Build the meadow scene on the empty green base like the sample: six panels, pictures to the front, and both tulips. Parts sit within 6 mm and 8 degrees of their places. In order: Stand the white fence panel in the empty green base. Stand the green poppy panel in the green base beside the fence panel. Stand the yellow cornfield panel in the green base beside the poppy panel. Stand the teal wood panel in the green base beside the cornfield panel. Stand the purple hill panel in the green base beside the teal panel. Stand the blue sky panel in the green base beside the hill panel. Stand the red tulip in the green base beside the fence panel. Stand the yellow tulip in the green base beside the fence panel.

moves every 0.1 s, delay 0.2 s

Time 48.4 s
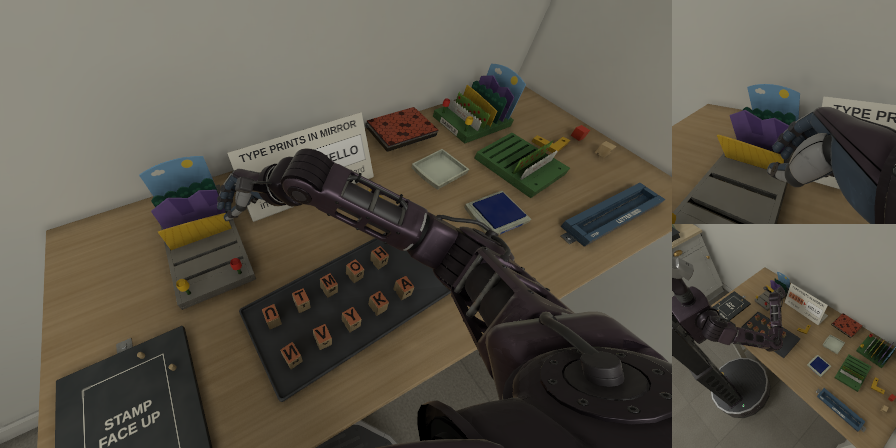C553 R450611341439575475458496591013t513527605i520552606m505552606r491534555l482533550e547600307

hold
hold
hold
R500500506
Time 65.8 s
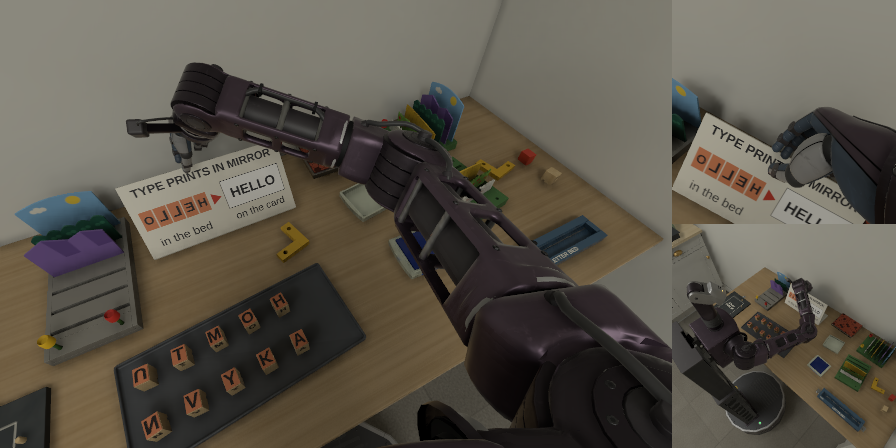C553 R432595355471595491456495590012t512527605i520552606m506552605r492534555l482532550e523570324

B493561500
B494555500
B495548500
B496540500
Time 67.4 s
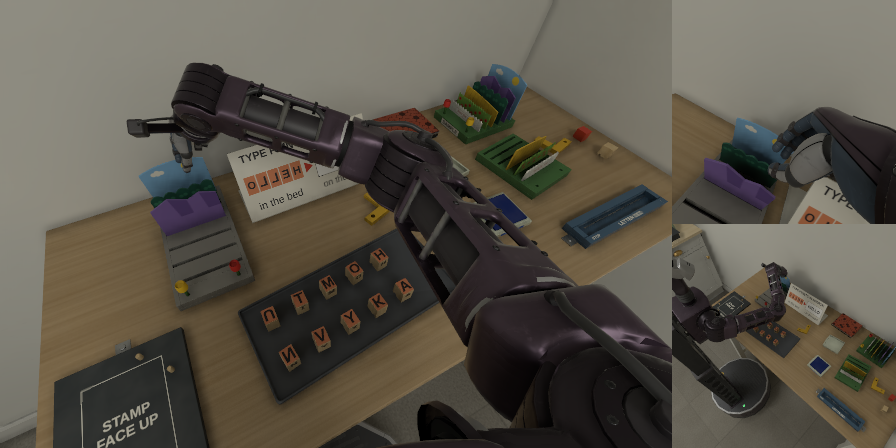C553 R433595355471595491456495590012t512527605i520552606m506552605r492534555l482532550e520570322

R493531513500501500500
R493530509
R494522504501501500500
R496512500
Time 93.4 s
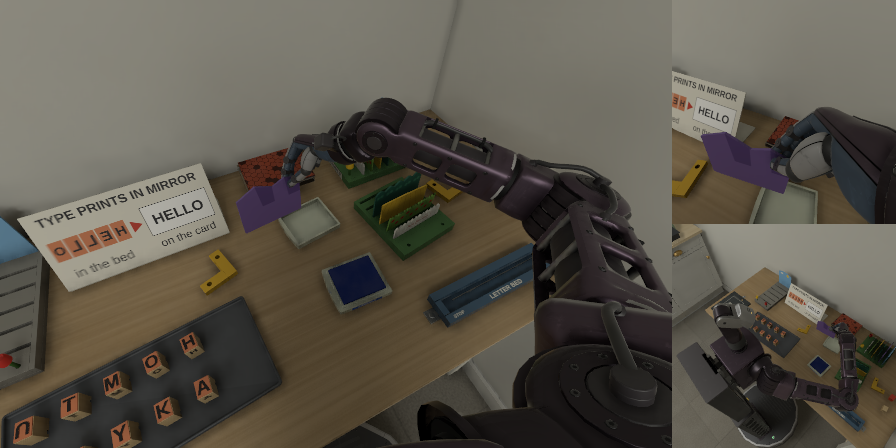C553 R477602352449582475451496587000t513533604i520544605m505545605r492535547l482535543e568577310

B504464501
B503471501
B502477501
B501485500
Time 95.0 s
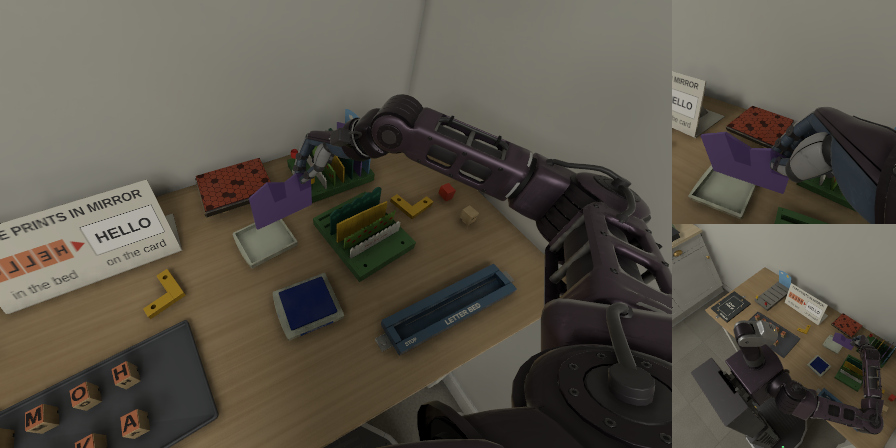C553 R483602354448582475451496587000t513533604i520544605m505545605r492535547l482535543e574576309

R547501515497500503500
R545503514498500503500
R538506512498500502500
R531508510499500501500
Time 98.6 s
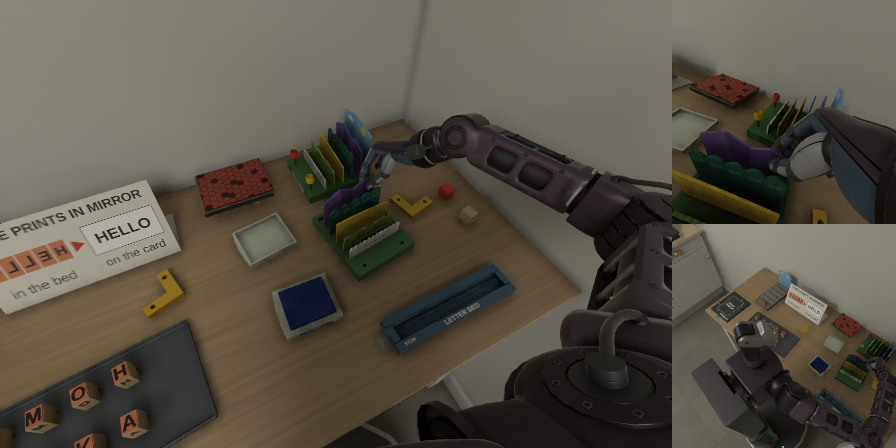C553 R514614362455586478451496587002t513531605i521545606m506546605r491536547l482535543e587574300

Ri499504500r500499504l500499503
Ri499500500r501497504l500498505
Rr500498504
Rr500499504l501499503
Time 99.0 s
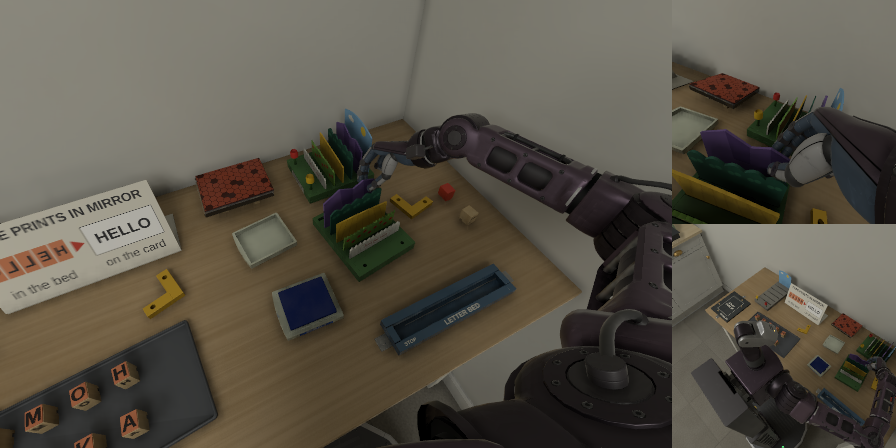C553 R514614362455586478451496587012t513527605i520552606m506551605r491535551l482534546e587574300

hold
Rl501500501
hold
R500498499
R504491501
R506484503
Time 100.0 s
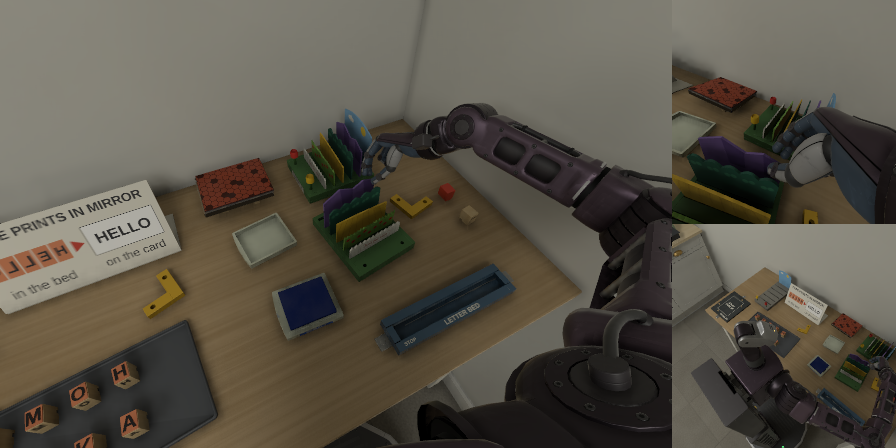C553 R515610363455586478451496587012t513527605i520551606m506552605r491534555l482533550e587572300

R447487502500501501500
R444488502500502501500
R443489502500502501500
R442489501500502501500
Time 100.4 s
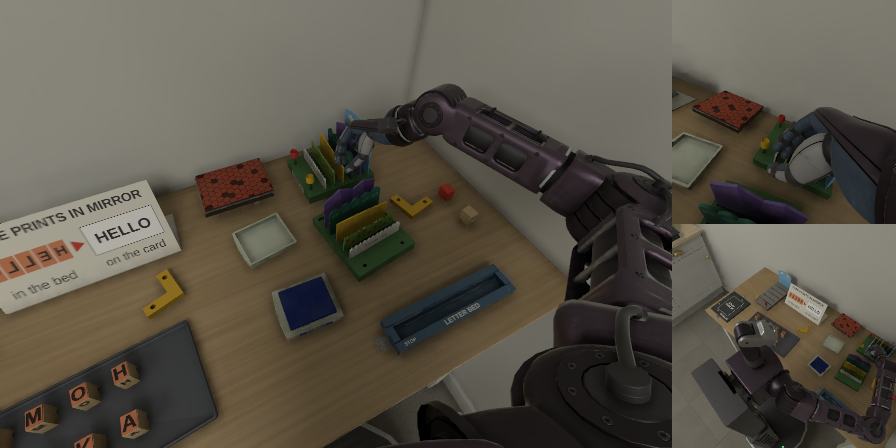C553 R502604365454586479451496587013t513527605i520552606m506552605r491534555l482533550e579573307

R442490501500502501500
R442490501500503501500
R442491501e454499516
R442492501500502501500e452497514
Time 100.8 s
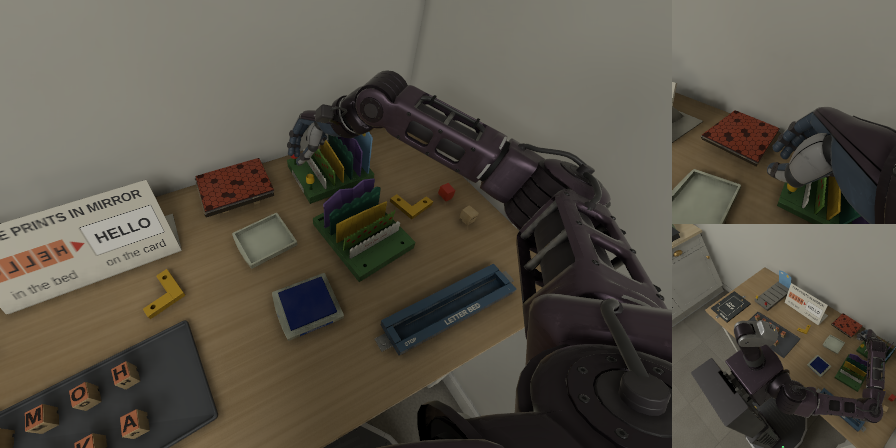C553 R477600366452585479454496589013t513527605i520552606m506552605r491534555l482533550e563576315

R443492501500502501500e453496510
R445492500500502501500e452496507
R450493500e456494504
R458494499
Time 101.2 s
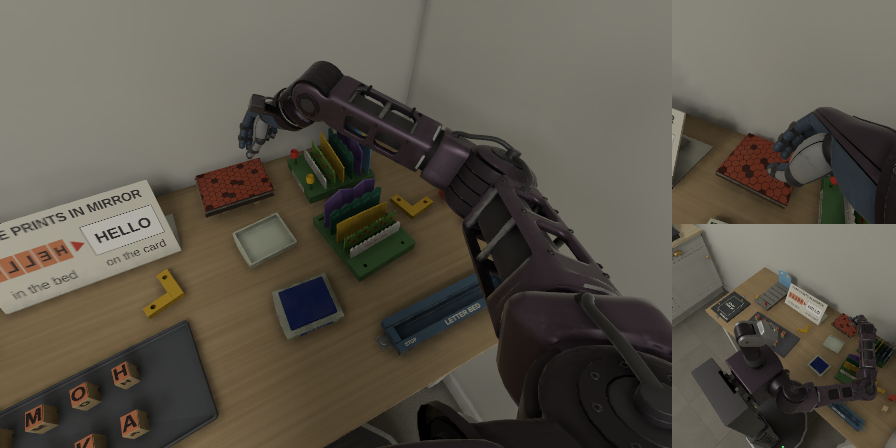C553 R455597367451585480456496590013t513527605i520552606m506552605r491534555l482533550e544575321

R469495499
R478496499501501501500
R488498499
R495499499
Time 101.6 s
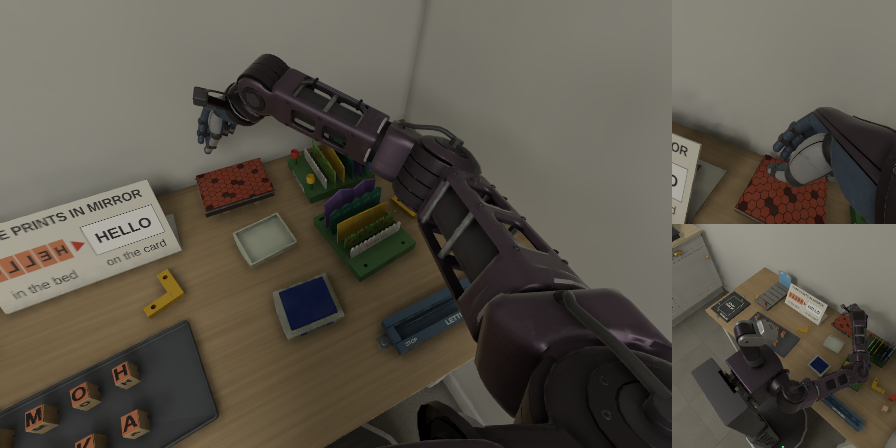C553 R438594367450585480457496590013t513527605i520552606m506552605r491534555l482533550e528572322

R499499499500500500500
R500500499
hold
hold
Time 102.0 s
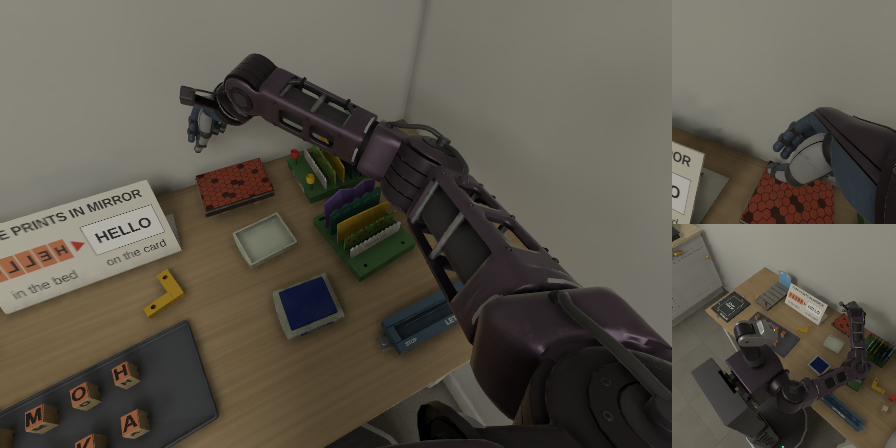C553 R435594367450584481458495591013t513527605i520552606m506552605r491534555l482533550e525572322

hold
B500503500
B499509500
B498518500
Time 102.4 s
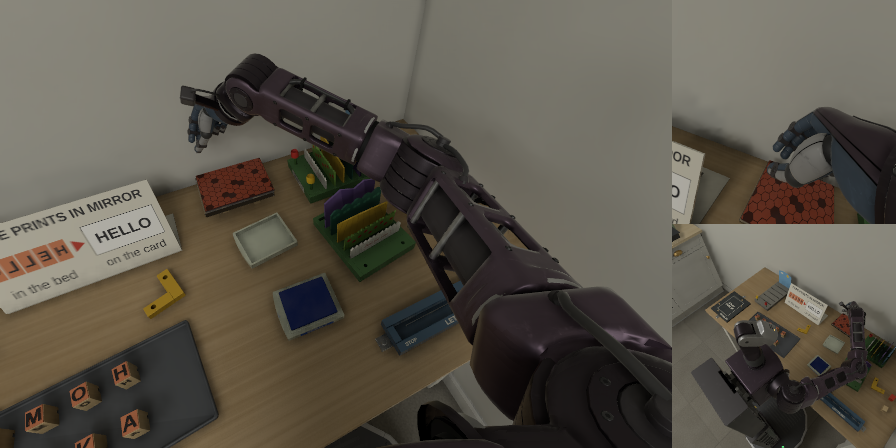C553 R435594367450584481458496591013t513527605i520552606m506552605r491534555l482533550e525572322

B497527500
B496536499
B495544499
B494551499
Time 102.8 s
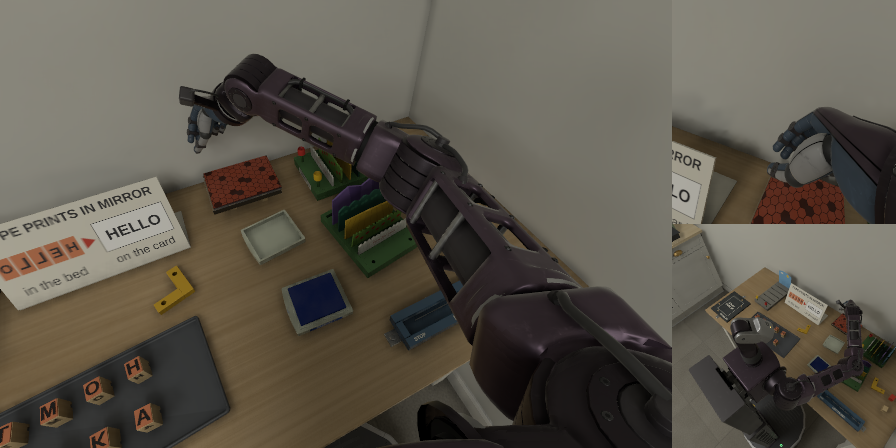C553 R434594367449584481458496591013t513527605i520552606m506552605r491534555l482533550e524572322

B493557500
B493561500
R500499499 B493566499
B493568499
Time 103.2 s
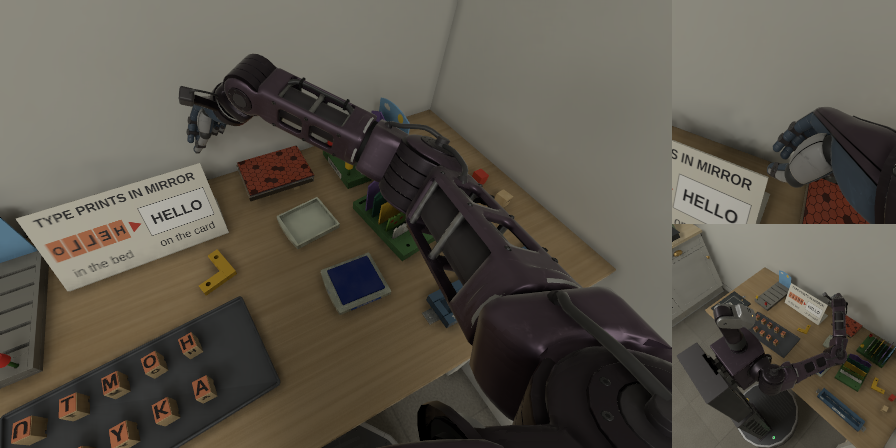C553 R435594367450584481458496591013t513527605i520552606m506552605r491534555l482533550e525572322

B492571499
B492570499
B492570499
B493568499
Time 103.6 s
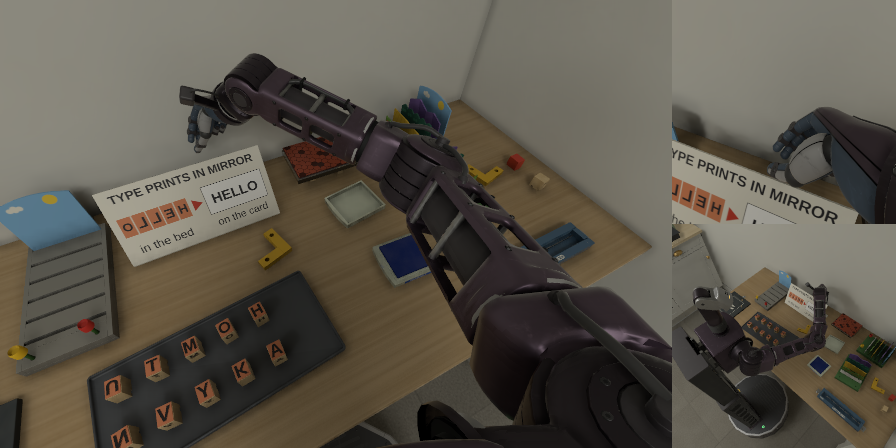C553 R435594367450584481458496591013t513527605i520552606m506552605r491534555l482533550e525572322

B493564499
B493560499
B494554500
B495548500
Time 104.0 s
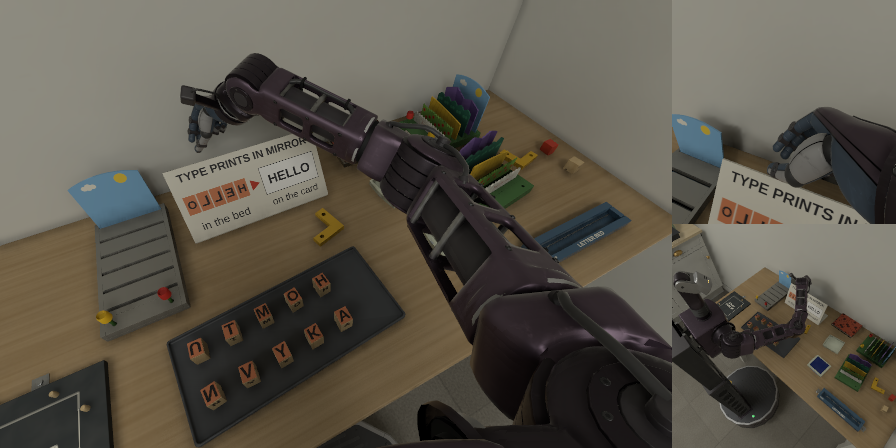C553 R435594367450584481458495591013t513527605i520552606m506552605r491534555l482533550e523572321

B495541500
B496532499
R502499499 B497524499
B499515500
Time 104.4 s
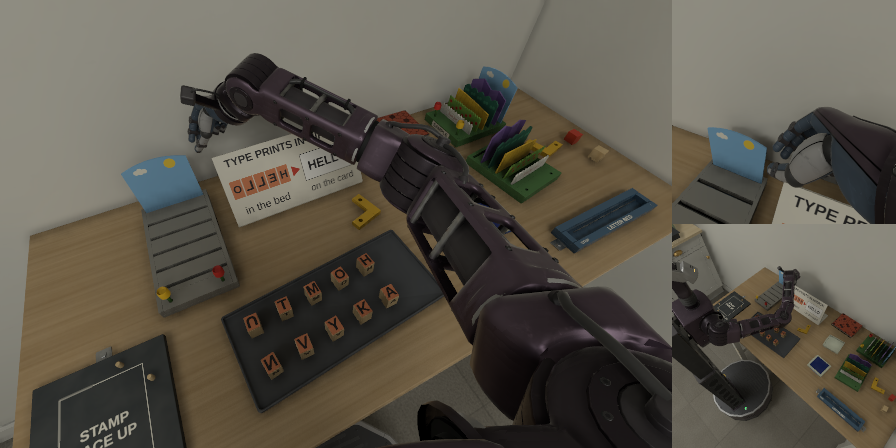C553 R435594367450584481458496591013t513527605i520552606m506552605r491534555l482533550e526572322

hold
hold
hold
hold
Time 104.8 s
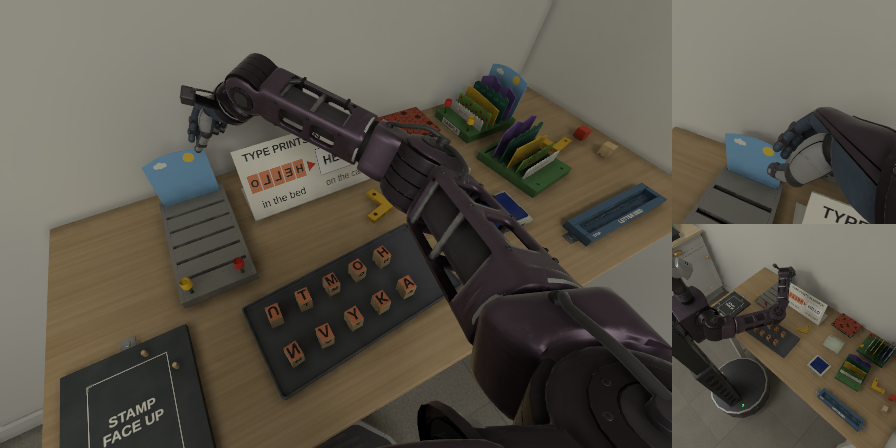C553 R435594367450584481458496591013t513527605i520552606m506552605r491534555l482533550e526572323

hold
hold
hold
hold
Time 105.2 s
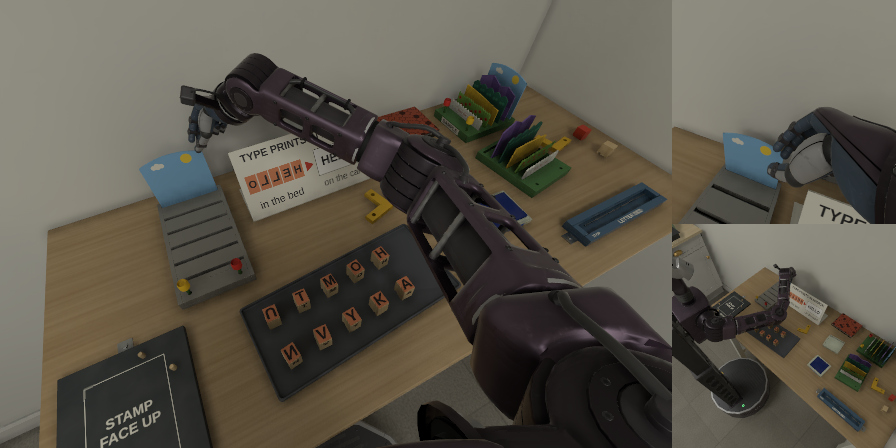C553 R435594367450584481458496591013t513527605i520552606m506552605r491534555l482533550e525572322

R501503505
R501508512
R499516517
R496521517
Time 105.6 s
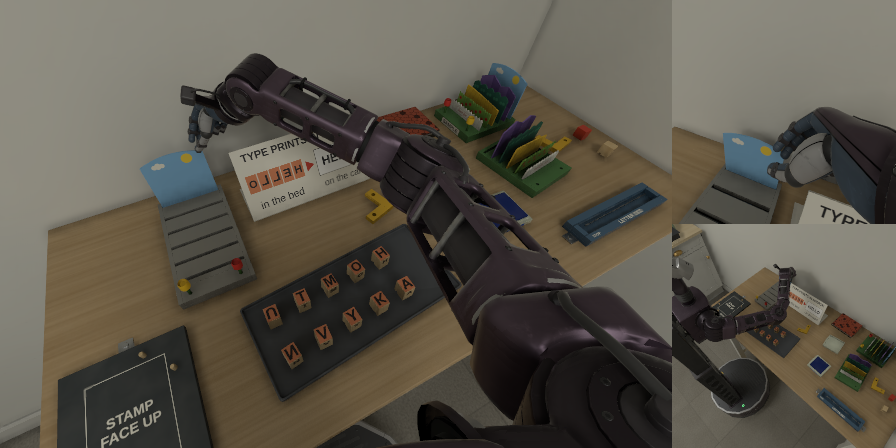C553 R435594368450584481458495591013t513527605i520552606m506552605r491534555l482533550e525572322

R494521511
R493516504
R495508499
hold
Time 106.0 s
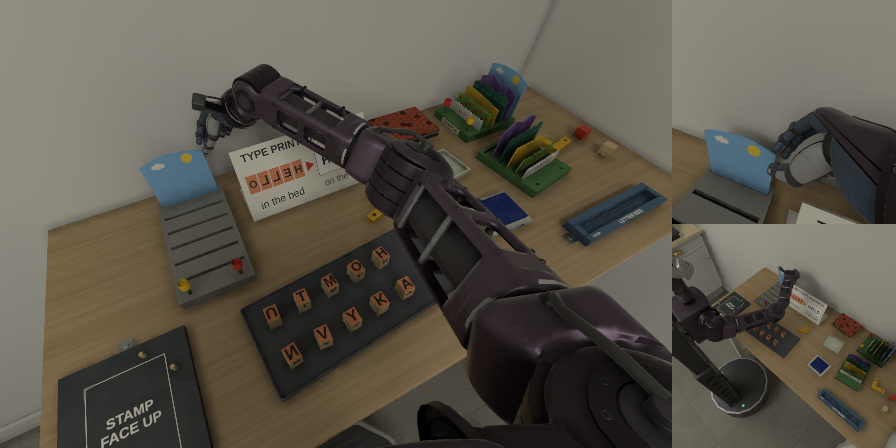C553 R434602374450584480458496591013t513527605i520552606m506552605r491534555l482533550e520573321

hold
hold
hold
R496501504501500499500
R492503507
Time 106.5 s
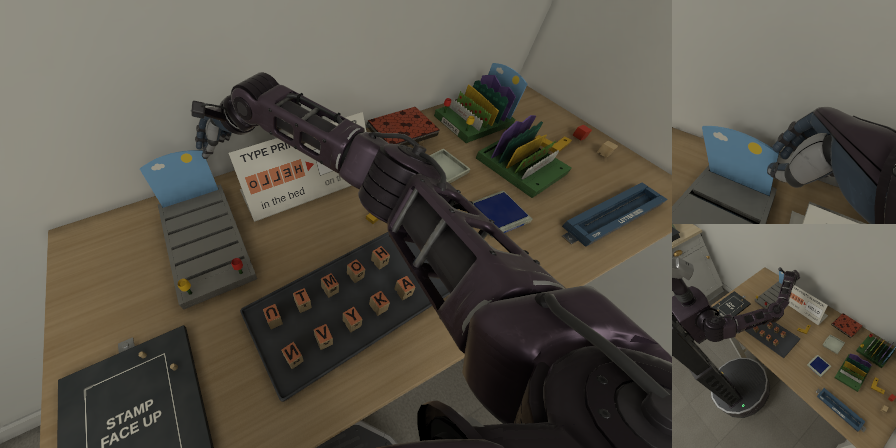C553 R433604374450584481458496591013t513527605i520552606m506552605r491534555l482533550e518574320

R490506505
R492509500
R493511497
R493511496
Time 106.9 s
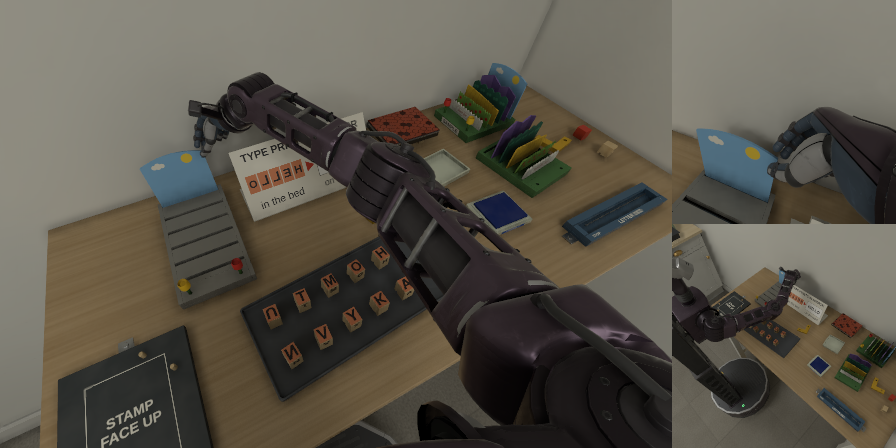C553 R431605377450585481458495590013t513527605i520552606m506552605r491534555l482533550e514573319

R494509496
R496506496
R500502493
R503500490
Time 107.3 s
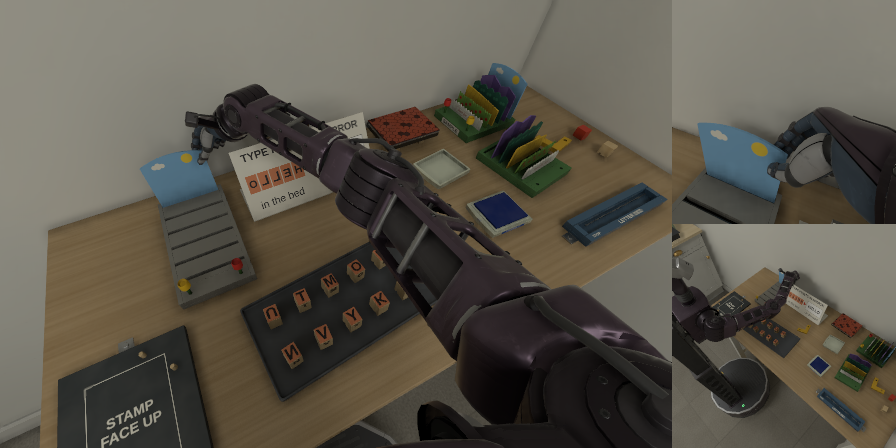C553 R429610376450585481458495590013t513527605i520552606m506552605r491534555l482533550e511574318

R504499491
hold
hold
Rt499505500i500494500m500495500
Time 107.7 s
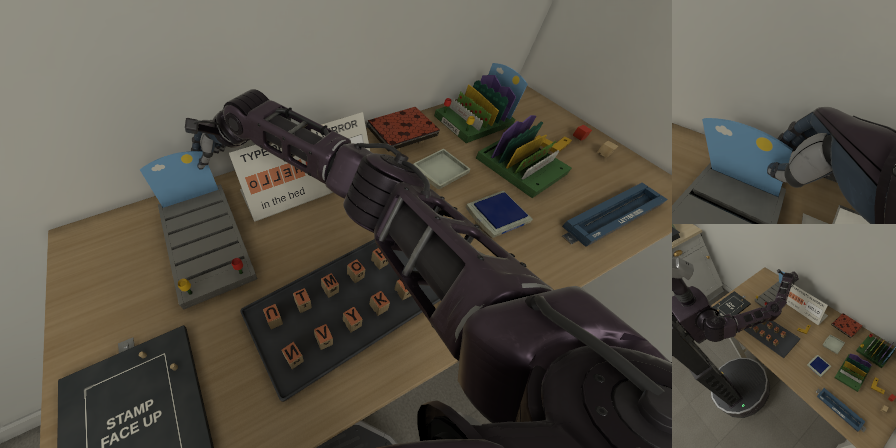C553 R429610373450585482458495591013t513527605i520552606m506552605r491534555l482533550e514576318

hold
Rt500506500i500493500m500494500
Rt500505500i500493500m500494500
Rt500505500
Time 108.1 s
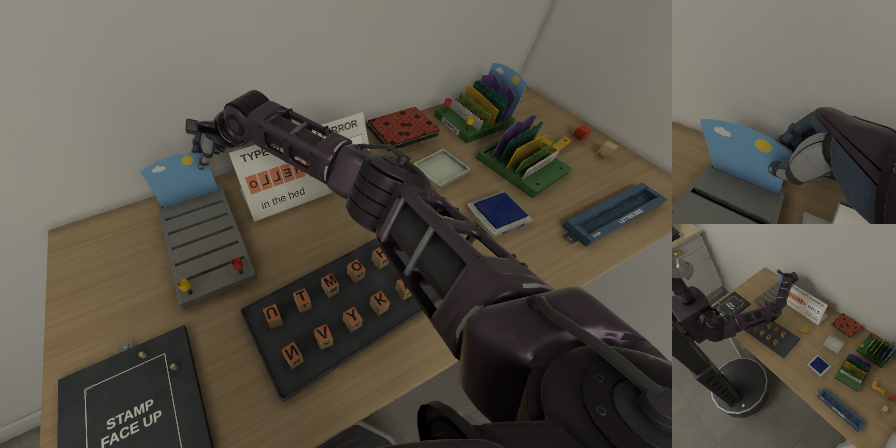C553 R429611373450585481458495591006t512530605i520548606m506548606r491534555l482533550e514576318

Rt500504499i500497499m499498499
Rt501510496i499496498m499497497r500500499l500500499
Rt502515493i498494497m499495496r500500497l500500498
hold
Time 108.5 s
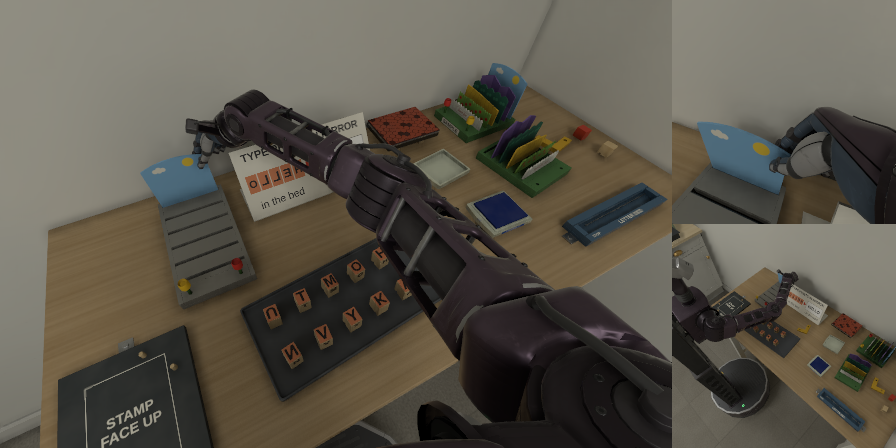C553 R429610373450585481458495591000t512532606i520544606m506544606r491534555l482533550e514576318

Ri498492497m499493497l501500498
R499497498t502513495r500500498l501501498
R499494499r500500498
R500489499r500500498l500500498
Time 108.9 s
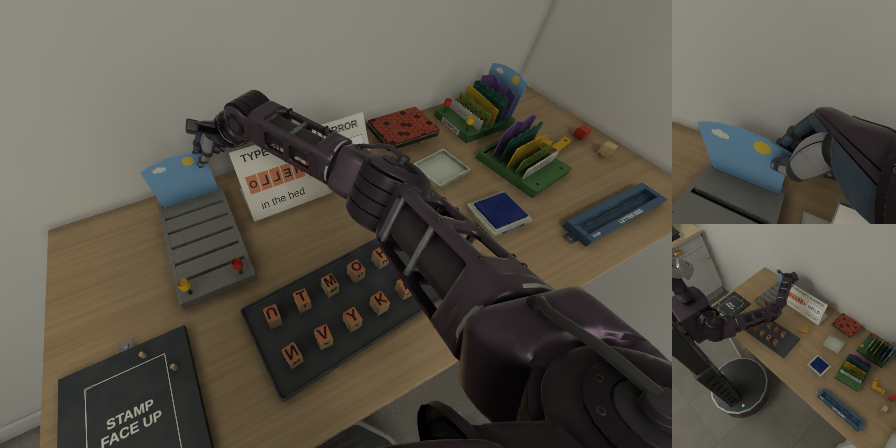C553 R429610373450585481458495591000t513534604i520544606m505545605r492534552l482533548e514576318

R500485499
R500477498t502514495r500500498l500500498
R501469498
R503460498e507480508
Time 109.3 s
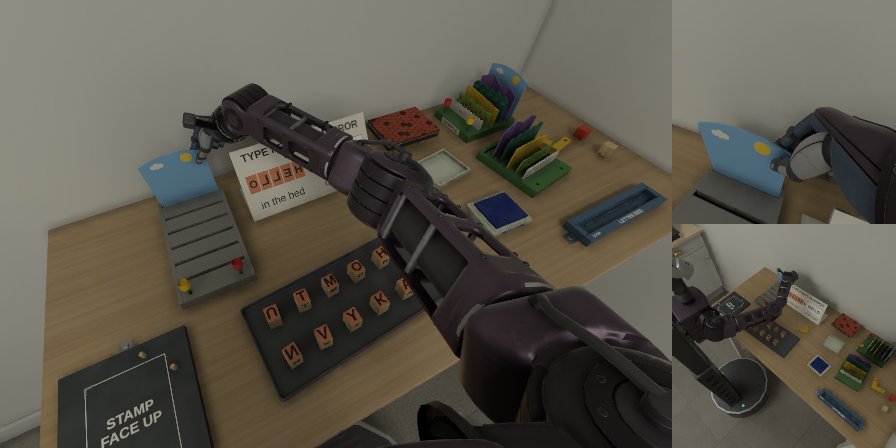C553 R429607373450585481458495591000t512533604i520544606m504544605r492534550l482533545e515575319

R506451497499499501500r500501499l500501499e510475509
R513446495499498501500
R522447492499498501500
R532459489499498501500
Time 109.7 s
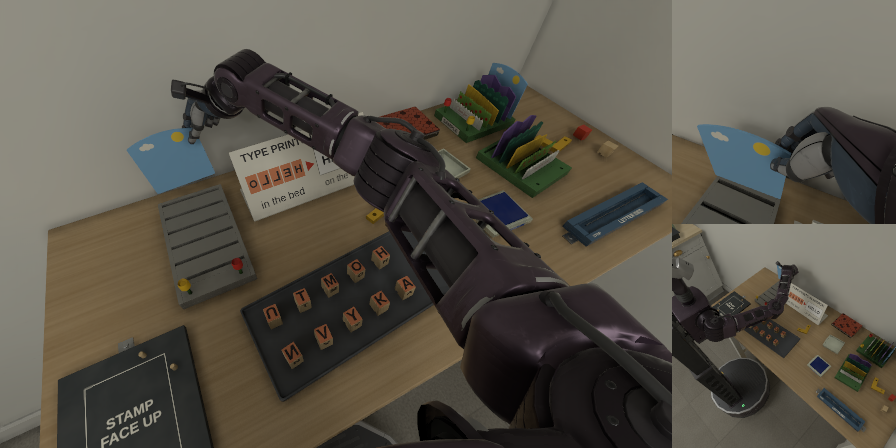C553 R431593373450585481458495590000t512533604i520544606m504544605r492534549l482534544e518568322

R542474487499498502500t501515495r500501499l500501499
R550492485499497502500
R554508484
R553519484498497501500
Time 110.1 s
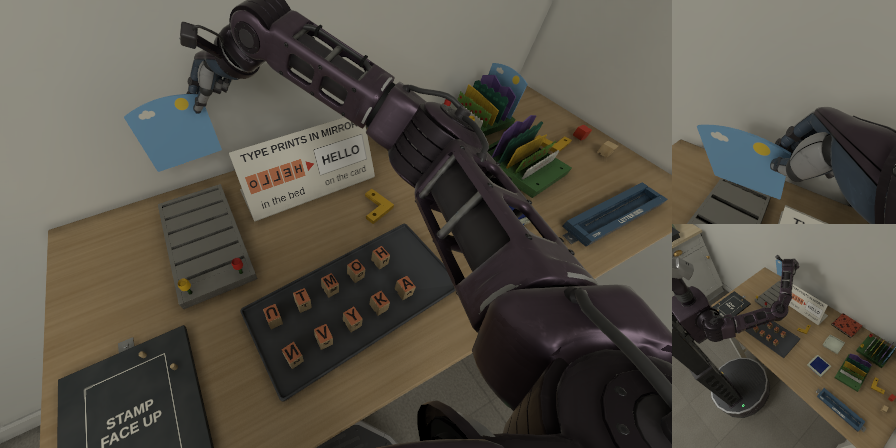C553 R442576370449583479456495589000t512533604i520544606m504544605r492535548l482534543e530563325

R550527484498497501500
R545530485
R539530487499499501500
R529525490e532509485
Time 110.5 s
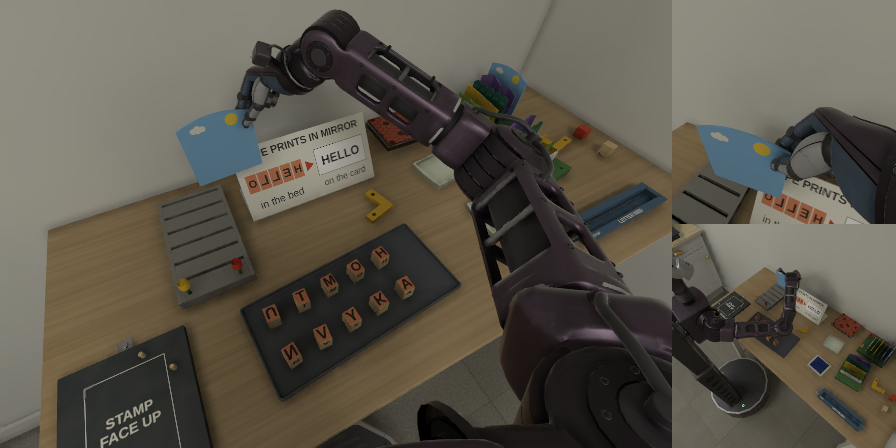C553 R463581364448582476453496588000t512533605i520544606m504544605r492535547l482535543e551570321

R521520493e524504488
R512512495500499500500
R505505497
hold
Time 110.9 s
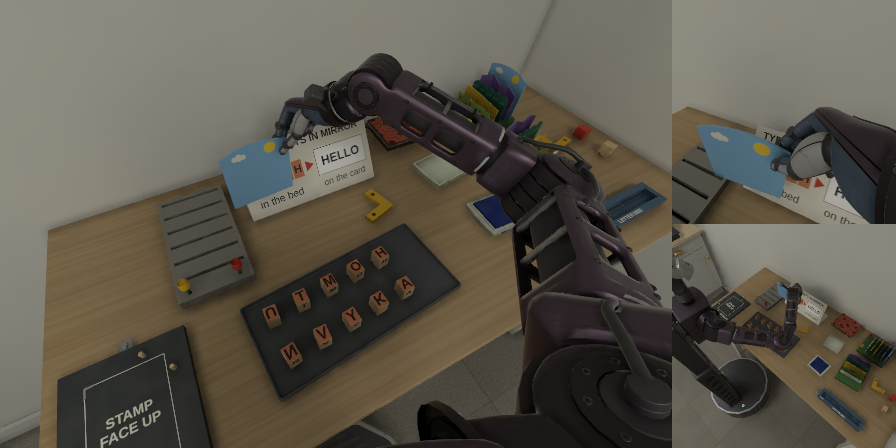C553 R475592360447581475452496588000t512533605i520544606m504544605r492535547l482535543e564574315

hold
hold
B500496500
B501490500
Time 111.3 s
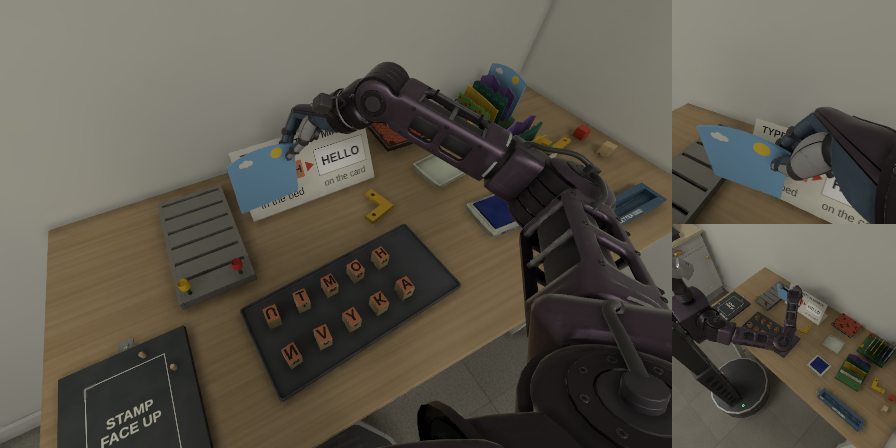C553 R477593360447581475452496587000t512533605i520544606m504544605r492535547l482535543e566575314

B502482500
B503475500
B504468500
B504462500
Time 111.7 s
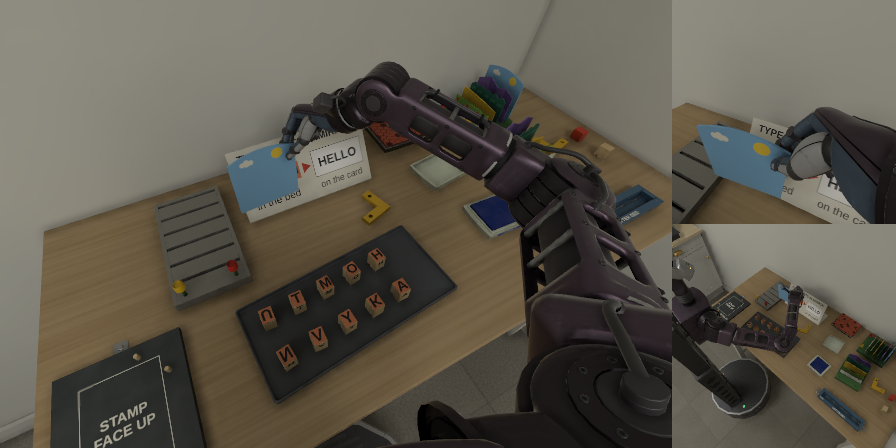C553 R477593360448581475452496587000t512533605i520544606m504544605r492535547l482535543e567575315

R500500499 B504456500
B505451501
Ri498491497r499501499 B506447501
B506443500
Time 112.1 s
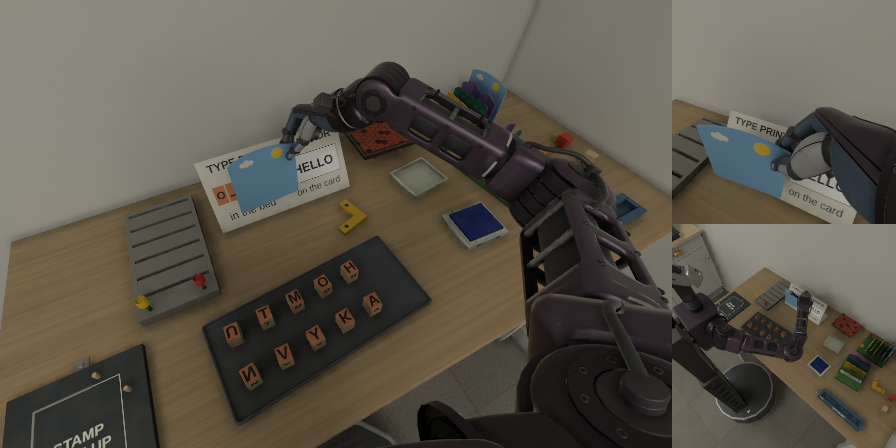C553 R477593360448581475452496587000t512533605i520544606m504544605r492535547l482535543e567575315

B506441500
B507438500
B507437500
B507436500
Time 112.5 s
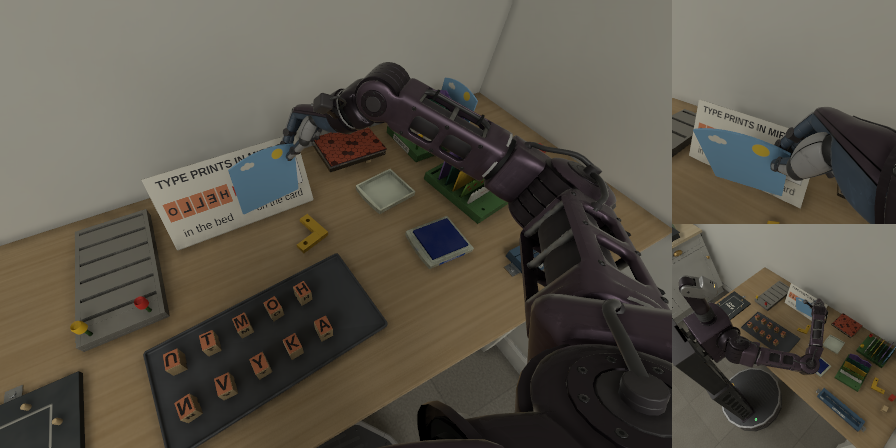C553 R477593360448581475452496587000t512533605i521543606m504544605r491536547l482535542e570575316

B506437501
B506439501
B506442500
B506444500
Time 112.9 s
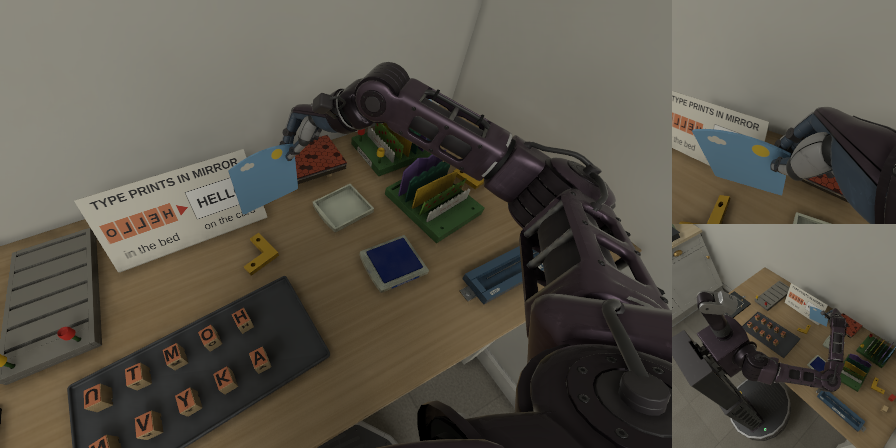C553 R477593360447581475452496587000t512533605i521543606m504544605r491536547l481535542e566575314

B506448500
Rt503515494i497492496 B505454500
B505460500
B504465500
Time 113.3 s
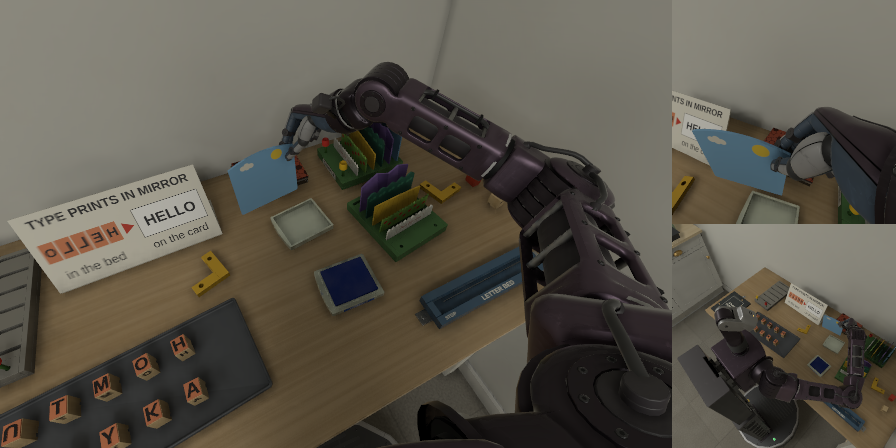C553 R477593360447581475452496587000t512533605i521543606m504544605r491536547l481535542e566575314

B503471500
B502478500
B501486500
B501493500
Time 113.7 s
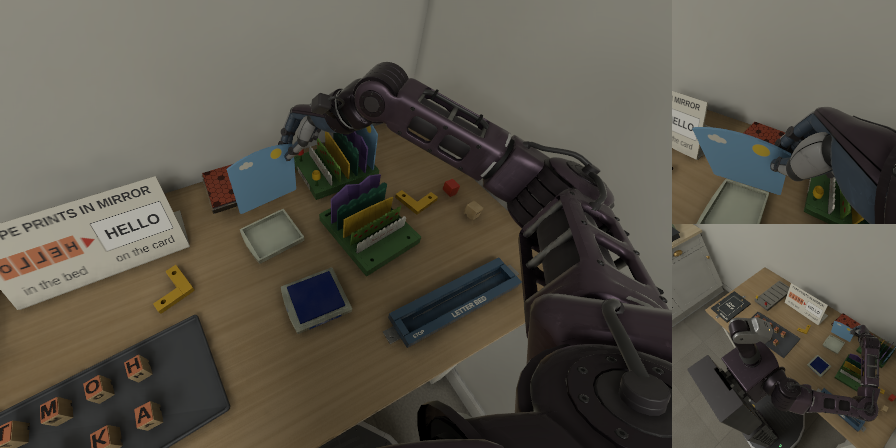C553 R476593360448581475452496587000t512533605i520543605m504544605r491536547l481535542e566575314

hold
hold
hold
hold
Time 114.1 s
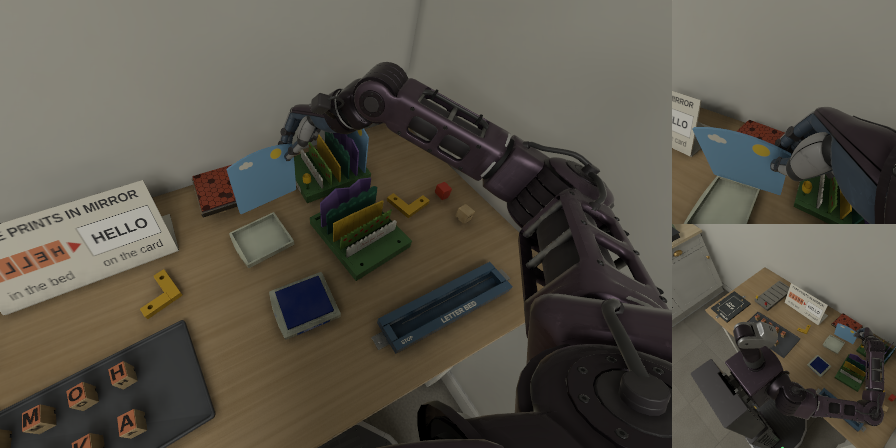C553 R476593360448581475452496587000t512533605i520543605m504544605r491536547l481535542e566575314

hold
hold
hold
R508500502
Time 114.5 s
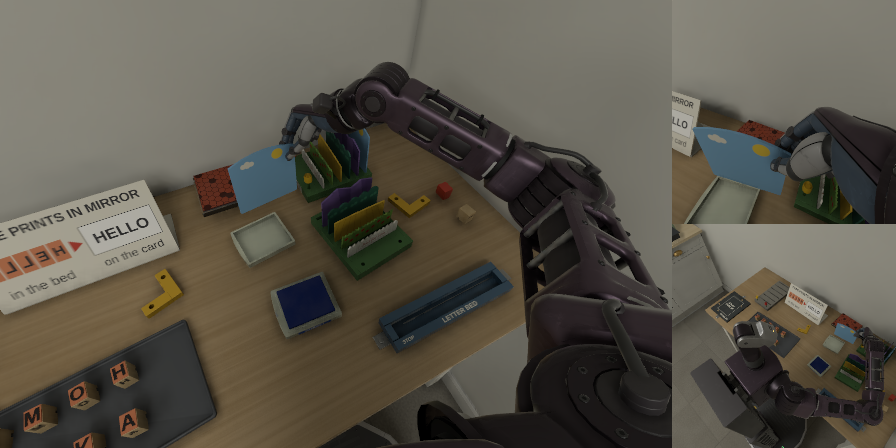C553 R477593360447581475452496587000t512533605i520543605m504544605r491536547l481535542e566575314

R518500506
R532501511498500501500
R542503514497500502500
R549505517496500503500
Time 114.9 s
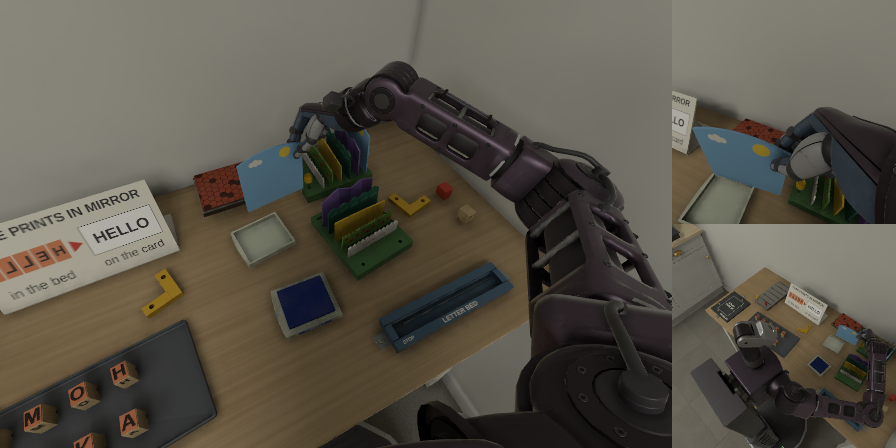C553 R482594362447581475452496587000t512533605i520543605m504544605r491536547l481535542e568575314

R551508518496500503500
R546510517497500503500
R538512514498500502500
R525513509498500501500
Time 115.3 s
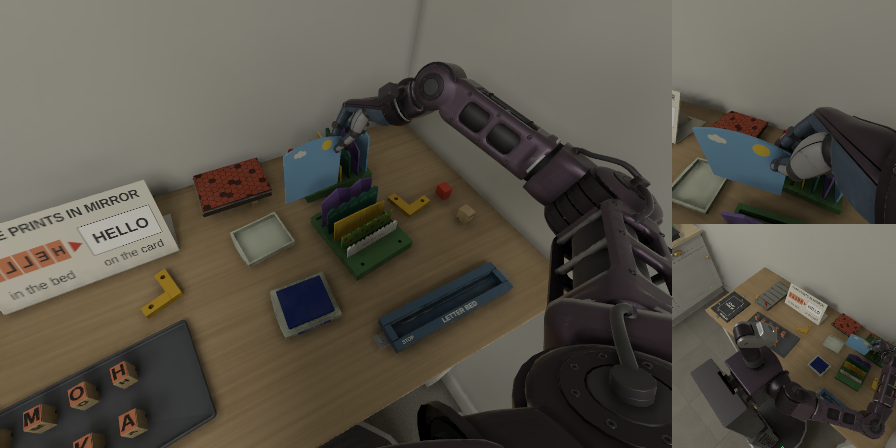C553 R498596368445578471452499588000t512533605i520543605m504544605r491536547l481535542e576574309

R514513505
R506509501
hold
hold
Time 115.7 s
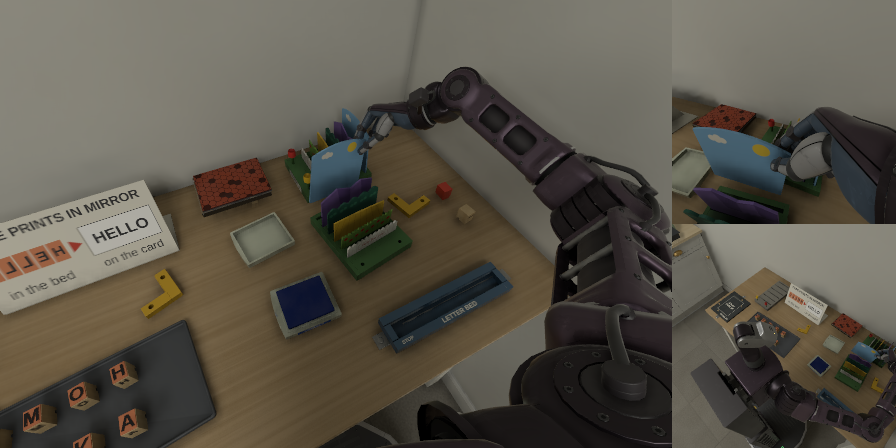C553 R510601372443576469452500588000t512533605i520543605m504544605r491536547l481535542e577575307

hold
hold
hold
R501504496
R503508492
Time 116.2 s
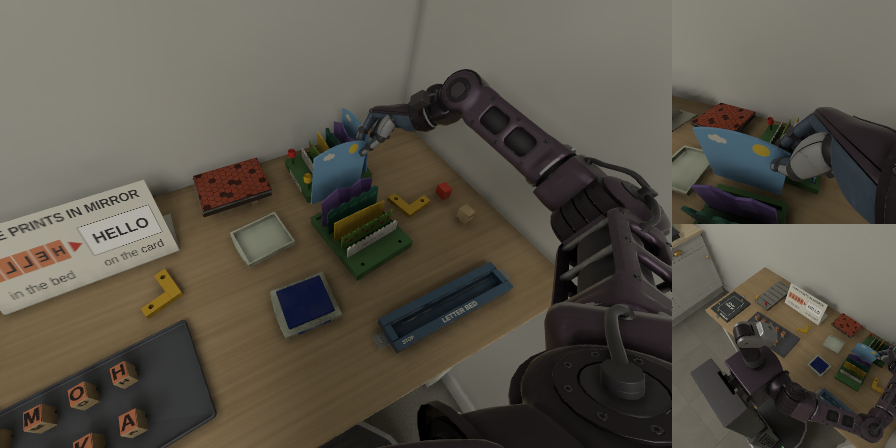C553 R510602372443576469452500588000t512533605i520543605m504544605r491536547l481535542e578576307

R504510491
R503508493
R501506496
R500505499
